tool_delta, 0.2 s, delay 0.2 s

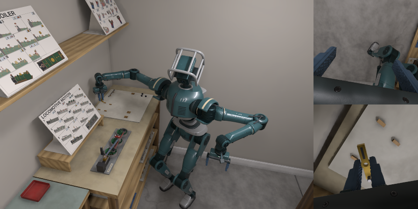R -458 1010 1651, -1 100 0, 81 1 59, 17. L 404 1074 973, 0 100 0, -94 0 34, 110. Base. Camera 1107, 1 54 84, 100 -2 0

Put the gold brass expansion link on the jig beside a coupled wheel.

R388484481500499488490 L500500500 B500500500
